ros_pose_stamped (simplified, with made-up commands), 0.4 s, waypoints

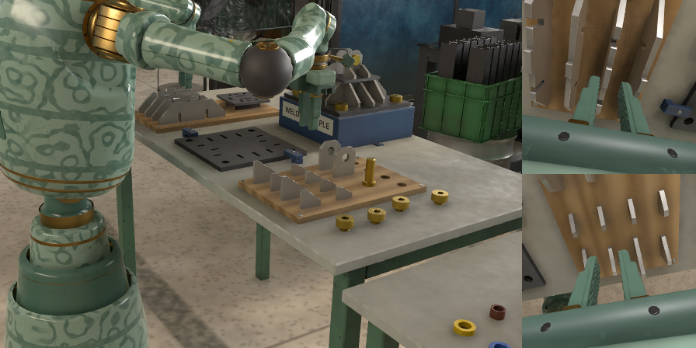R 449 -344 982, -1 -1 -100, 0 -100 1, 24. L 464 297 937, 0 0 -100, 0 -100 0, 24. Base. Camera -385 -1453 1376, 51 79 -35, 85 -53 2
right_pose: {position: {x: 0.4486, y: -0.3438, z: 0.9816}, orientation: {x: 1.000, y: 0.000, z: -0.004, w: 0.003}}
right_gripper: {position: 0.0241}
left_pose: {position: {x: 0.4640, y: 0.2972, z: 0.9372}, orientation: {x: 1.000, y: 0.002, z: 0.002, w: 0.001}}
left_gripper: {position: 0.0236}
base: {forward: 0.0000, left: 0.0000, turn_left: 0.000}

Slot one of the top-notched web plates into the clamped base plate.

right_pose: {position: {x: 0.4486, y: -0.3438, z: 0.9817}, orientation: {x: 1.000, y: -0.002, z: -0.003, w: 0.004}}
left_pose: {position: {x: 0.4629, y: 0.2986, z: 0.8798}, orientation: {x: 1.000, y: 0.002, z: 0.002, w: 0.001}}
base: {forward: 0.0000, left: 0.0001, turn_left: 0.000}
